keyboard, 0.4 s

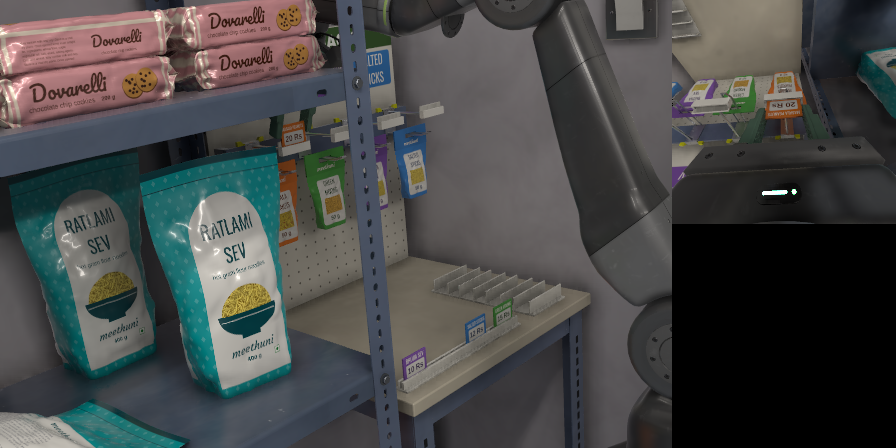R -90 183 1243, -24 94 25, -72 0 -70, 51. Base. Camera 547, -3 27 96, 99 10 0

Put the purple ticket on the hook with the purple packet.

> d3 r5 s2 z13
